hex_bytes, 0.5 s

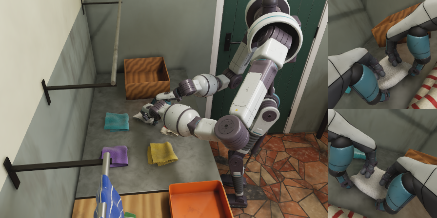R -37 1076 1389, -24 97 -8, -89 -19 42, 40, tips 21 28 153, 30 88 154, 6 89 154. L -83 1077 1318, 2 97 24, 64 18 -74, 39, tips 21 -28 153, 30 -88 155, 6 -88 154. Base. Camera 1913, 0 60 80, 100 1 0

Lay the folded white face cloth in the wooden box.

7DB7DB8AA800800800C2F80C8617F37FF7B87FF8017D97FE7EB8208BE7F68177FAA9E800800800800800800800800800800800800
